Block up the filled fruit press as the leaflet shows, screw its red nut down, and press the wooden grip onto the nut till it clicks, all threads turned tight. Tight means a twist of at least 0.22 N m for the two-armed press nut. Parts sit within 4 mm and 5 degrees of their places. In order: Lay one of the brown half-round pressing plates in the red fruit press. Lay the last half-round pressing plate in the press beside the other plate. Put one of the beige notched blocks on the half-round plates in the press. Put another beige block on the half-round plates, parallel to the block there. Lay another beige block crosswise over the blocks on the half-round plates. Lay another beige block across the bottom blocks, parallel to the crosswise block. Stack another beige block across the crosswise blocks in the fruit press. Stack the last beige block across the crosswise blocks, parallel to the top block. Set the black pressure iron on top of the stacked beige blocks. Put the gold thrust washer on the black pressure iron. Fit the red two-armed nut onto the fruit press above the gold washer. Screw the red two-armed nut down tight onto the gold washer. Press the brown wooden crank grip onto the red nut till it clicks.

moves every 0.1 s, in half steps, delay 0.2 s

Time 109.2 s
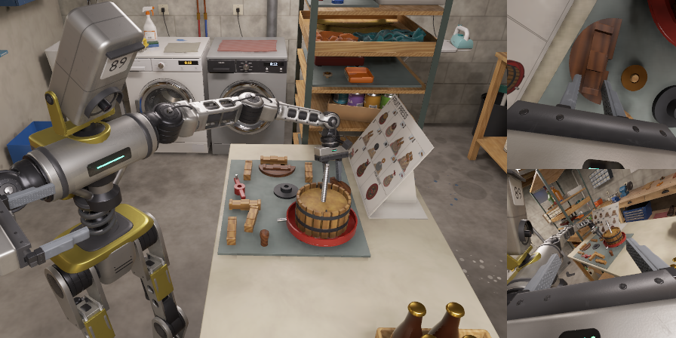C532 R421607389569507572568525431110e356668367 L570704555511594469405500468026e496635559

L500488500
L500466500
L497440496500502500500
L494420490500504500500
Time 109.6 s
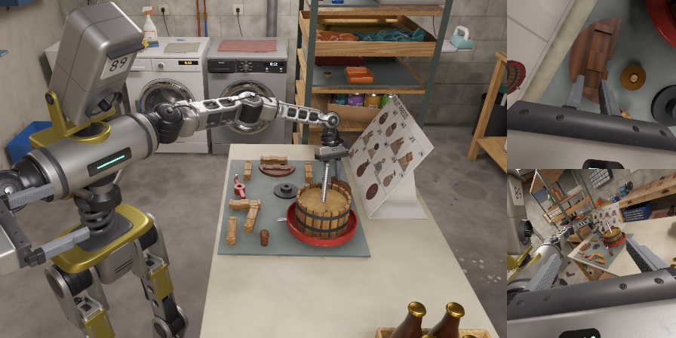C532 R422607389569507572568525431110e356668367 L570702555511594469405500468025e495635559

L490408484500506500500
L484406477500510500500
L481414462498514499500
L478428443497516501500
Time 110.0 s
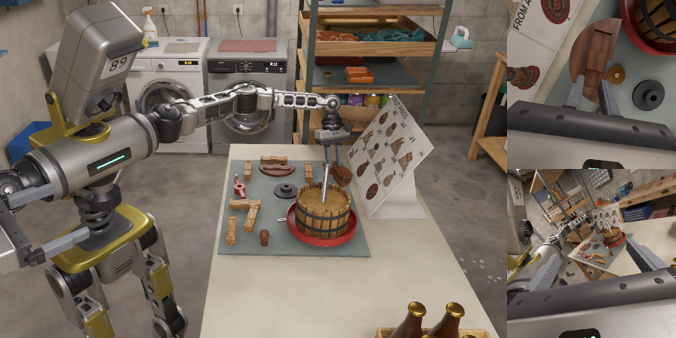C532 R422607389569507572568525431110e356668367 L568682551509595469404501473025e491628565

L483448425499518502500
L488468410500518500500
L491486403500518500500
L491500403499518502500
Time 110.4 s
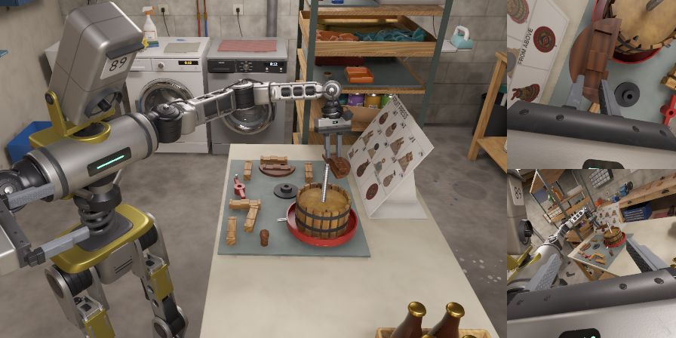C532 R421607389569507572568525431110e356668367 L565670538506595468401500484025e490627566

L496510407497516501500
L499512415498514499500e523502475
L498510430500510500500e520500476
L497508445500508500500
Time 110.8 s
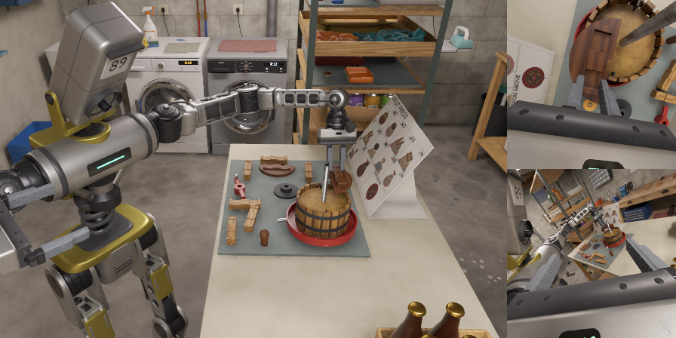C532 R422607389569507572568525431110e356668367 L563671517501594467400500497025e495628561

L499506466
L500502487498502499500
hold
hold
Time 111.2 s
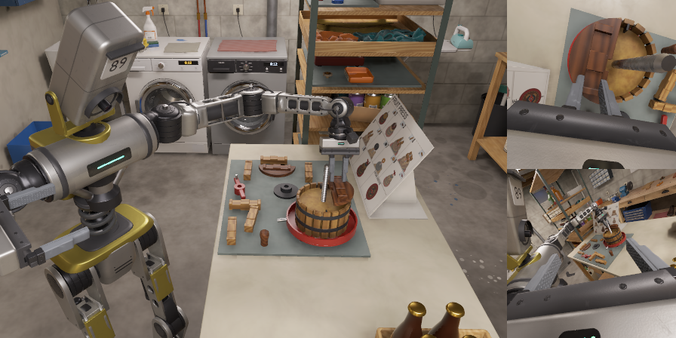C532 R422607389569507572568525431110e356668367 L563672507500595467400500501025e498629556

L492500494499500506500
L485502490501502512500
L483506494502502514500
L485506499499500515500
